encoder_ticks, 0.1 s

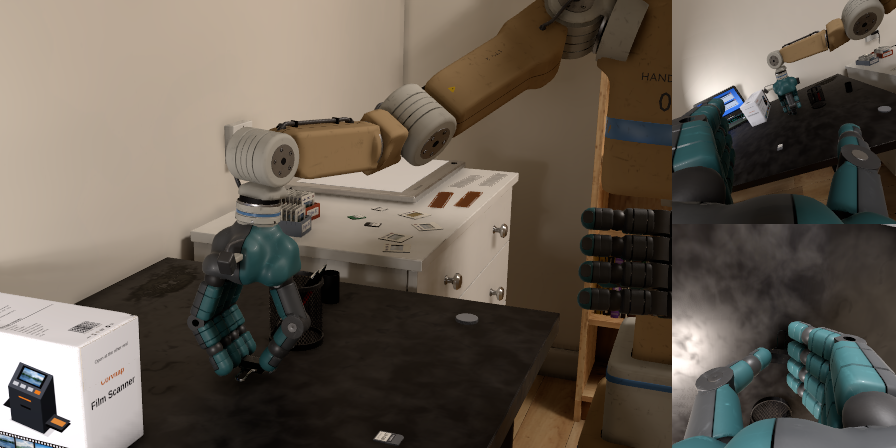R joints 50 40 40 30 -88 67, 654 -550 780, 10 -5 -99, 12 -99 7, 23, tips 0 -32 180, 43 16 183, 14 16 183, -14 16 183, -43 16 183. L joints 42 4 64 90 -78 -11, 628 -90 950, 4 -100 -7, -92 -1 -39, 156, tips 0 97 180, 43 -93 183, 14 -93 183, -14 -93 183, -43 -93 183. Torso joints 450. Camera 1678 13 1282, -89 -38 -27, -39 92 0
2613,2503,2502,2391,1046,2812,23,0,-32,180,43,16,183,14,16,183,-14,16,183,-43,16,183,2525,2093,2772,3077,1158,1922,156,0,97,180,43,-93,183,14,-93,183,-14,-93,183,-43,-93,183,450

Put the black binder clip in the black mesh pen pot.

2587,2530,2602,2418,979,2813,8,0,-14,174,43,8,181,14,8,181,-14,9,181,-43,9,181,2524,2093,2774,3077,1158,1922,156,0,97,180,43,-93,183,14,-93,183,-14,-93,183,-43,-93,183,450
